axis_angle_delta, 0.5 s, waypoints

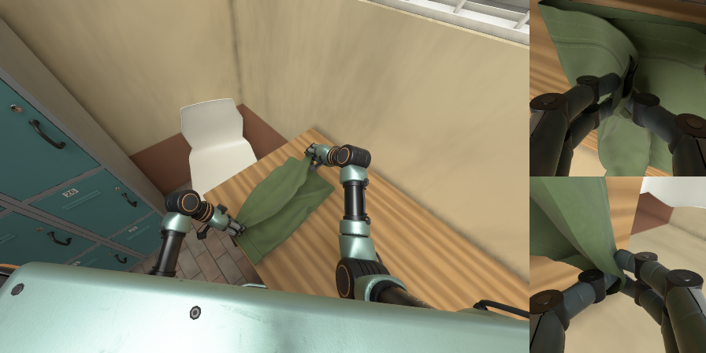R 649 -125 152, 63 35 -69, 37 65 67, 0, tips 0 -8 145, 12 5 148, -12 4 147. L 343 119 82, 5 -56 -82, 68 62 -38, 0, tips 0 10 146, 12 -6 147, -12 -5 147. Base. Camera 124 8 741, 56 6 -83, 10 -99 0

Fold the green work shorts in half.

right position: 3.3 2.7 -6.2; rotation: -0.60 0.74 -0.32 10.8; thumb: 0.0 2.3 -1.4; index: 0.0 -2.1 -1.1; middle: 0.0 -1.9 -1.0
left position: 0.8 0.8 -2.4; rotation: -0.06 0.78 -0.63 8.0; thumb: 0.0 -1.1 -0.5; index: 0.0 1.0 -0.4; middle: 0.0 1.0 -0.4
base: 0.0 0.0 0.0
